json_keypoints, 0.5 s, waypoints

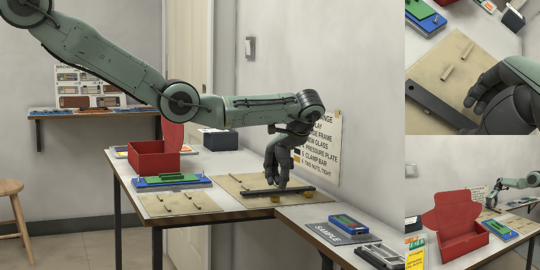R 740 62 883, 0 0 -100, 0 100 0, 33, tips 19 30 148, 31 82 150, 8 82 149, -13 49 80. Camera 92 -1307 1288, 29 94 -18, 96 -29 1
{"arm": {"points": [739.8, 62.6, 1002.5, 739.5, 35.9, 882.5, 739.5, 89.0, 882.5], "thumb": [19.2, 29.9, 148.3], "index": [30.6, 82.0, 149.9], "middle": [8.2, 82.1, 149.5], "ring": [-13.3, 48.6, 79.9]}}

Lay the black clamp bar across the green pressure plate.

{"arm": {"points": [739.7, 62.0, 985.6, 739.5, 35.3, 865.7, 739.6, 88.3, 865.6], "thumb": [19.4, 29.6, 148.2], "index": [30.6, 82.6, 150.3], "middle": [8.2, 81.9, 149.6], "ring": [-13.3, 49.0, 79.5]}}
